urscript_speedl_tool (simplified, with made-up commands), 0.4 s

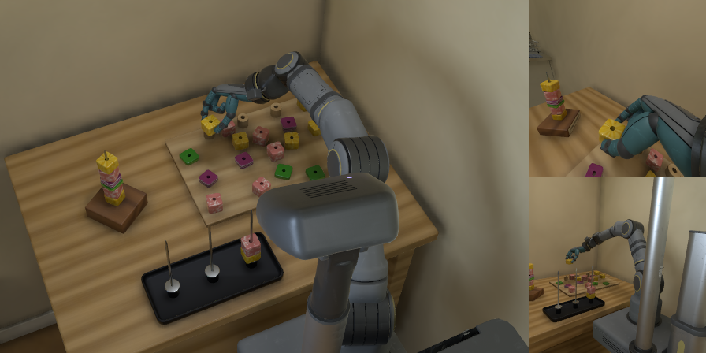R -89 1204 1084, -46 77 -44, -69 0 72, 17, tips 13 18 104, 12 58 105, 6 37 55. Base. Camera 1368, 1 79 62, 100 -2 0

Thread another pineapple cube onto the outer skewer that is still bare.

speedl(in_tool([0.235, -0.114, 0.088, 0.74, 0.00, -0.89]), a=5)
rq_move(248)
set_thumb([0.000, 0.000, 0.000])
set_index([0.000, 0.000, 0.000])
set_middle([0.000, 0.000, 0.000])
set_base([0.000, 0.000, 0.000])
